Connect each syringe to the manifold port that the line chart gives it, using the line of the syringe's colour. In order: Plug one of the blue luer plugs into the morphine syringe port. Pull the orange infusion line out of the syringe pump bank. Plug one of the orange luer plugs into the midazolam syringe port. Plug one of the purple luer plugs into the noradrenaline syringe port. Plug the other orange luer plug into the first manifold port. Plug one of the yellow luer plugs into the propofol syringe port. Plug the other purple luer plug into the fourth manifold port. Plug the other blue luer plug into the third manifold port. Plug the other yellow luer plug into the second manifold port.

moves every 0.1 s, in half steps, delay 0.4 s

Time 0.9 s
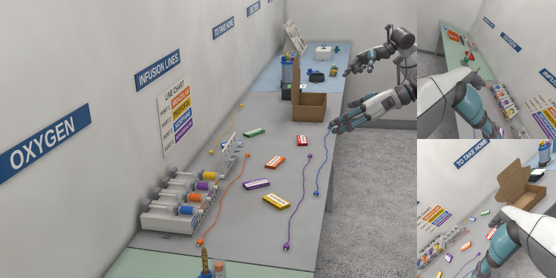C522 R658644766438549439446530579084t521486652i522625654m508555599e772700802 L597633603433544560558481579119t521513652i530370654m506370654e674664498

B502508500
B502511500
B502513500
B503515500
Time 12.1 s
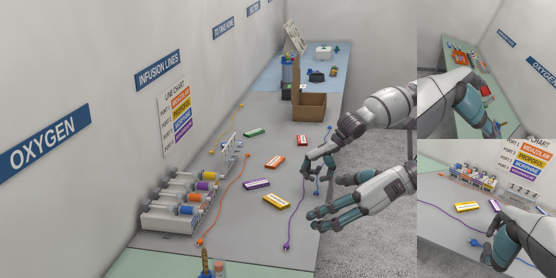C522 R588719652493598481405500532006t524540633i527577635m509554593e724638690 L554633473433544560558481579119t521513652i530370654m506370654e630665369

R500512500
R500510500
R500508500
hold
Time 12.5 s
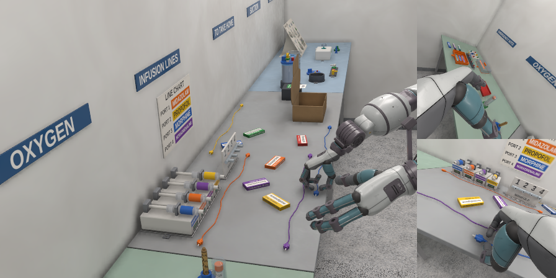C522 R588727650494598479405500530006t524540633i527577635m509554593e722641690 L554633473433544560558481579119t521513652i530370654m506370654e630665369

R500504500
hold
hold
Rt500501501i500499500
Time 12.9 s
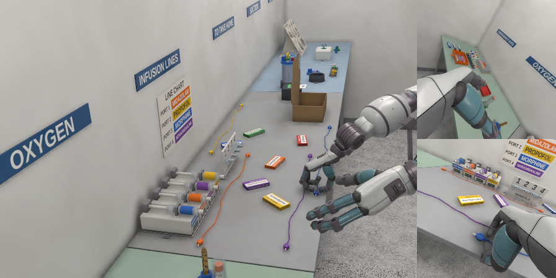C522 R588729650494598480405500530005t524540633i527577635m509554593e721642690 L554633473433544560558481579119t521513652i530370654m506370654e630665369

Rt500504501i500495501
Ri500495500
Rt500504500i501495500
Rt500503500i501495500
Ri501495500
Rt500502500i500495500
Rt500503501i499500500
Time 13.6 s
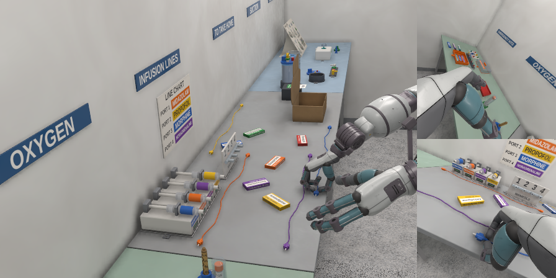C522 R588729650494598480405500530000t524544633i527572635m509554593e721642690 L554633473433544560558481579119t521513652i530370654m506370654e630665369

Rt500499500i500499499
Rt500502499i500497498m500500498
Rt500503498i501494497m500499496
Rt500505498i501494497
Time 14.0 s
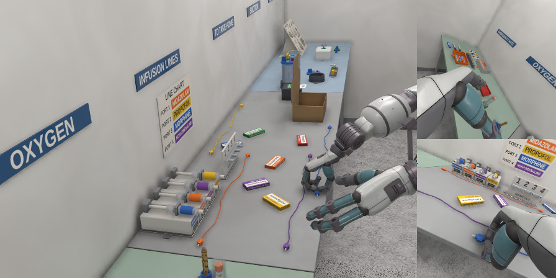C522 R588729650494598480405500530000t524546633i528568636m509554593e721642690 L554633473433544560558481579119t521513652i530370654m506370654e630665369

Ri501495498m500500496
Rm500500496
Rm500500496
Ri501495498m500500496
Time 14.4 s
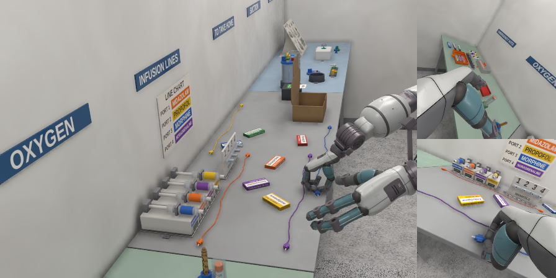C522 R588729650494598480405500530000t524546632i528567635m509554591e721642690 L554633473433544560558481579119t521513652i530370654m506370654e630665369

Rm500500496
R500498500
R500484500m500500496
R500466500t501504499
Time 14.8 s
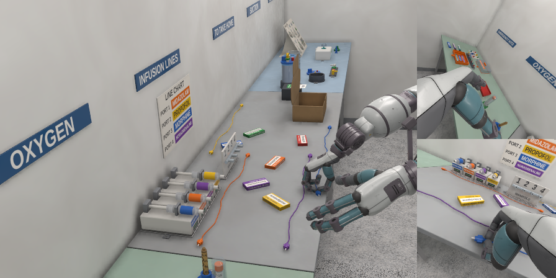C522 R588729650494598480405500530000t524546632i528566635m509554586e721642690 L554633473433544560558481579119t521513652i530370654m506370654e630665369

R497444497493510506500t500503500i500497499m500501498
R494428491485520514500t500502500i500498499m500501500
R484416477479528517500m500501502
R475408463477534518500t501503499i501497499
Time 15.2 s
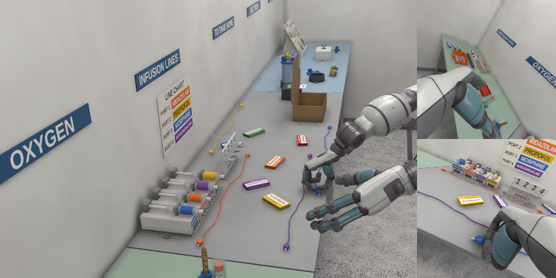C522 R588727650494598480405500530000t524546633i528566635m509554581e721641690 L554633473433544560558481579119t521513652i530370654m506370654e630665369

R466408452477536516500i501497498m500500502
R459408448476536512500t501504498i501496498
R459410448475536508500
R459410448477534505500
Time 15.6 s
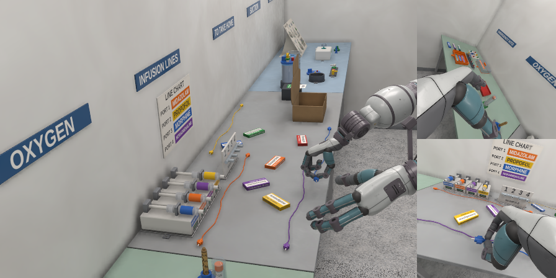C522 R586713647482594472410496543000t524546633i528566636m509555581e726636690 L554633473433544560558481579119t521513652i530370654m506370654e630665369

R459410448480534503500
R459410446481532498500e403546498
R457408446481530496500m500500501
R454406445480530494500
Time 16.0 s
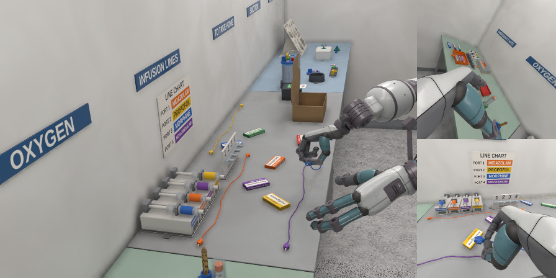C522 R576690635463585462428499569000t524546633i528566636m509555583e720640690 L554633473433544560558481579119t521513652i530370654m506370654e630665369

R454410445482530492500
R454410445483528490500
R452410443483528488500
R447416440480528486500e352480444
